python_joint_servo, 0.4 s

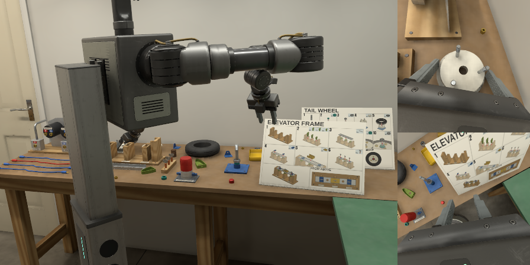R joints 92 30 -94 116 -71 -26 -32, 555 -129 1113, 45 21 -87, 42 -91 0, 45. L joints 26 54 -38 30 -37 -52 -31, 304 842 826, -29 64 -71, 91 41 0, 110. Torso joints 886. Base. Camera -381 -1099 1444, 51 81 -27, 84 -55 -5
right.servo_j([1.606, 0.527, -1.635, 2.031, -1.243, -0.447, -0.565])
right.gripper.move(0.045)
left.servo_j([0.455, 0.941, -0.663, 0.523, -0.652, -0.903, -0.540])
left.gripper.move(0.110)
torso.move(0.886)
base.move(0.000, 0.000, 0.000)

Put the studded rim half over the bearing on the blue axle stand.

right.servo_j([1.605, 0.527, -1.635, 2.030, -1.242, -0.447, -0.567])
left.servo_j([0.462, 0.929, -0.670, 0.497, -0.631, -0.892, -0.559])
left.gripper.move(0.070)
